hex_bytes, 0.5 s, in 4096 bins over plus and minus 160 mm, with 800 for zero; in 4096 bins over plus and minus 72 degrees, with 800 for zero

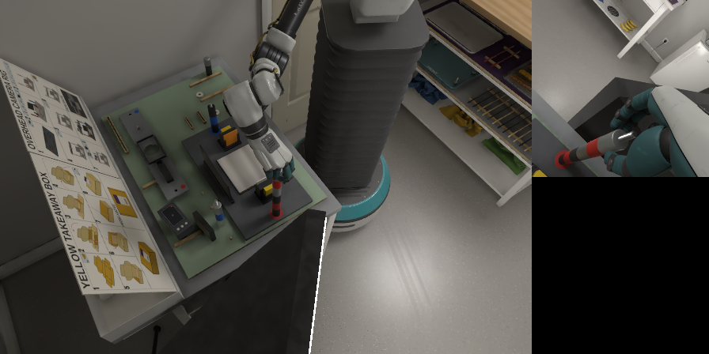R 22 876 559, -1 100 0, 71 1 -70, 26, tips 14 26 124, 24 67 125, 6 68 125, -9 39 63, -22 39 58. Base. Camera 1948, -1 85 53, 100 1 0

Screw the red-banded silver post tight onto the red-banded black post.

8068017FA80180269BF3680D8747EA7F47BE7F58007B77EF8017FF7D780B8007D9800800800
